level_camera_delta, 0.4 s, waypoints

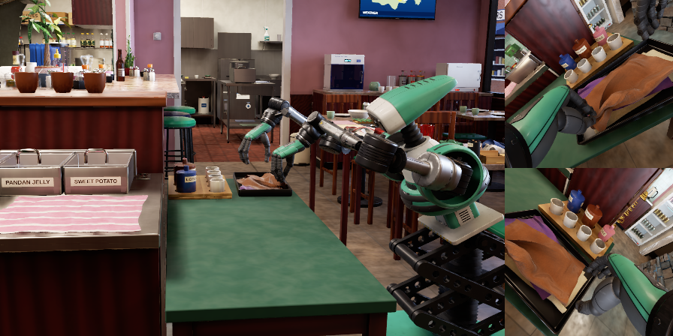R 21 357 2098, 6 100 -6, -93 3 -37, 62, tips 15 8 125, 21 85 125, 4 85 125, -12 86 121, -28 87 109. L 100 382 1890, -8 100 2, 99 7 12, 0, tips 15 -41 124, 22 -51 126, 2 -46 125, -12 -46 121, -28 -49 109. Base. Camera 432, 0 18 98, 100 -2 0

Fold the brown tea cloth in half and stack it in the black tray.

R500500500500500500501t500500500i500499500m500500500r500500500l500500500 L511502503501502497500t505463480i496524489m502508495r500500500l500500500 B500501500
